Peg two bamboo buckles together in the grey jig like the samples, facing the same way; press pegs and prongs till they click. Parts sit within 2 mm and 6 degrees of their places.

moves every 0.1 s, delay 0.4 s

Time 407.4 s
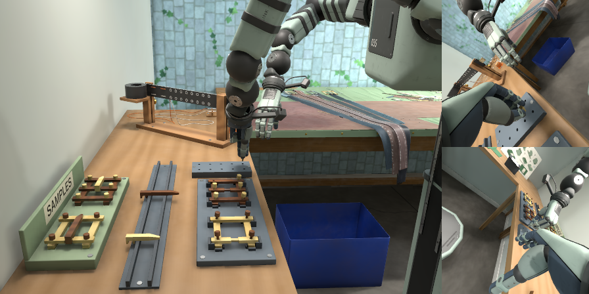C520 R535586515500600500461500408080t513490603i518589604m503590605r489590602e580503585 L512588474500600499501499400000t512466604i521452607m505460603r492465549e531478433

L479506472
L483508477501499500500
L488509483500499501500
L494508490
L498504496
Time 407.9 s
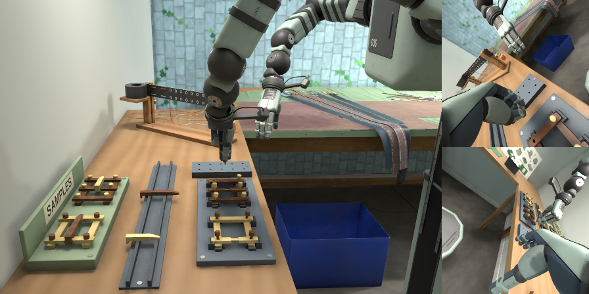C520 R535586514500600500461500408080t513490603i518589604m503590605r489590602e580503585 L500586460500600499502499400000t512466605i521452606m505460604r492464548e528479423

hold
hold
hold
hold
hold
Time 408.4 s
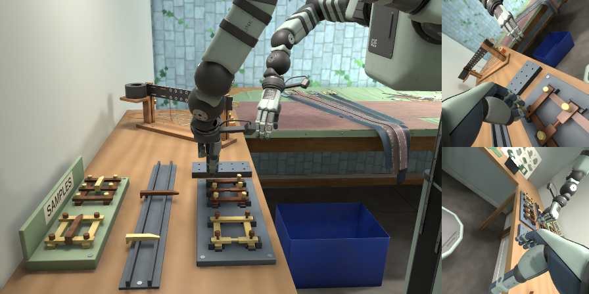C520 R535586514500600500461500408080t513490603i518589604m503590605r489590602e580503585 L494590452500600499503499400000t512466605i521452606m505460604r492464548e525484418

Lt502493498i498508497m500498501
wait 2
L501501499t501492497i498506498m500500499
L501503497t501494498i498505498m500499500
L501504496r500501501
hold
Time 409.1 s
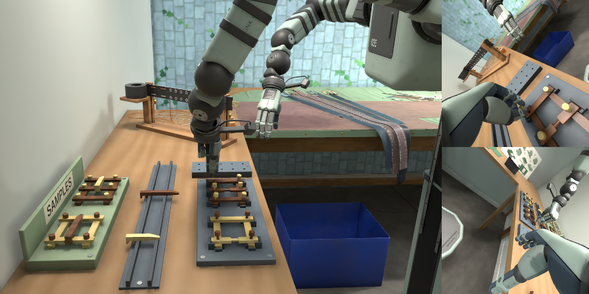C520 R535586514500600500461500408080t513490603i518589604m503590605r489590602e580503585 L494590453499600499503499400000t512466605i521452606m505459604r492464548e525484418

L501502499
L502502499
L502502499
L501502499
hold
